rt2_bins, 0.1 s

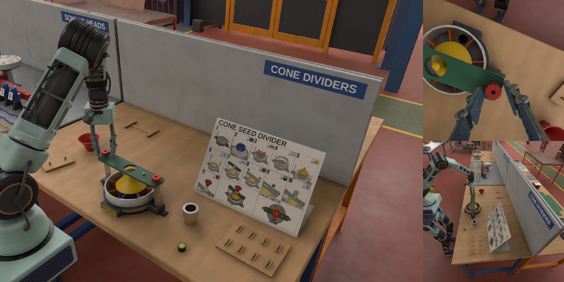R 472 222 1011, 0 0 -100, -60 80 0, 44. Base. Camera -215 -677 1714, 72 46 -52, 56 -83 5

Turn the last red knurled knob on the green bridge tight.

0 128 128 127 128 128 135 174 128 128 128
